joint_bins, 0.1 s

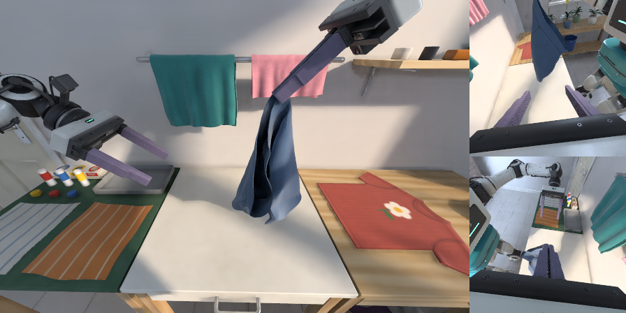R joints 112 38 -68 76 -51 93 -32, 464 -86 1254, 1 68 -73, 100 -2 0, 3. L joints 101 64 -87 89 -39 79 -64, 469 197 1086, -2 -78 -62, -100 2 0, 91. Torso joints 325. Base. Head 0 33. Camera 159 0 1314, 84 0 -55, 0 -100 0

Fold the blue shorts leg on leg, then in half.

128 128 128 128 128 128 128 4 128 128 128 128 128 128 128 181 128 128 128 128 128 128
